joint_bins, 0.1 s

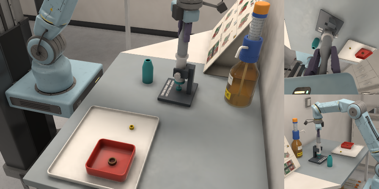R joints -4 25 -16 79 -21 92 107, 583 -60 215, 0 0 -100, 55 -83 0, 29. Torso joints 377. Camera 664 -800 544, -22 78 -59, 96 28 0

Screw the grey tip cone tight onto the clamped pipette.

127 128 126 128 128 129 134 0 128
